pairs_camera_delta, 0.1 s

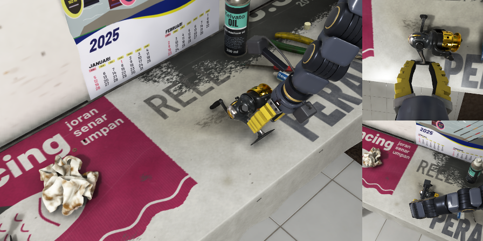R 149 -5 696, -28 44 85, 79 -40 47, 30. Camera 564, -6 -69 -72

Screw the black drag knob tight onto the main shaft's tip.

position x=-1 y=+2 z=+4 grip=-2
